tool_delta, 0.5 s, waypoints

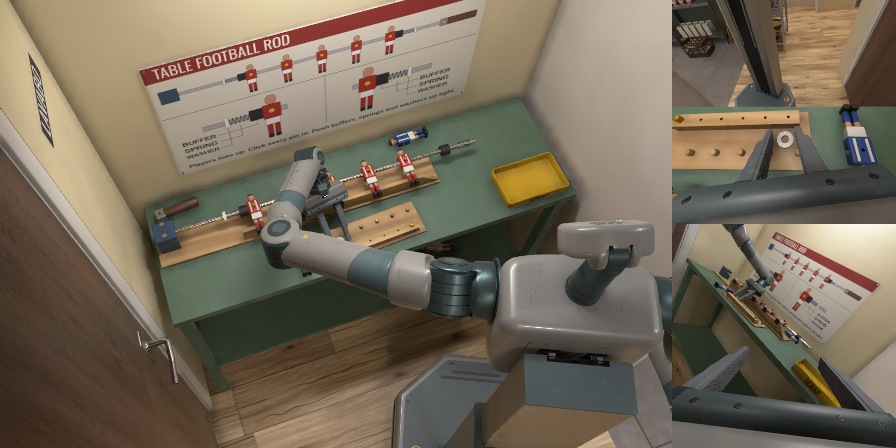R 592 1678 773, -73 12 67, 55 -48 68, 128. L -3 1765 873, 33 74 -58, -87 0 -49, 39. Base. Camera 1791, -1 89 46, 100 1 0

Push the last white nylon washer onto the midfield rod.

R500500500 L501501499500500500461 B500500500
